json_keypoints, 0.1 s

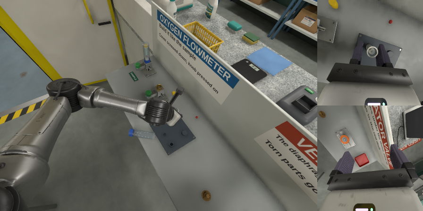R 290 -402 368, 46 6 -88, 71 -63 33, 94. L 506 117 75, 54 -19 -82, -33 -94 -1, 36. Base. Head 30 59. Camera 219 34 633, 45 26 -86, 50 -87 0
{"right": {"points": [234.1, -409.1, 473.5, 249.6, -366.0, 348.8, 330.2, -437.4, 386.3]}, "left": {"points": [440.6, 139.8, 172.8, 496.7, 91.2, 74.4, 515.3, 143.7, 74.8]}, "base": [0.0, 0.0, 0.000], "head": [0.525, 1.031]}

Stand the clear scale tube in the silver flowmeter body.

{"right": {"points": [234.0, -409.0, 473.4, 249.5, -365.9, 348.7, 330.1, -437.3, 386.1]}, "left": {"points": [441.7, 139.7, 169.9, 497.7, 91.1, 71.5, 516.3, 143.6, 71.9]}}
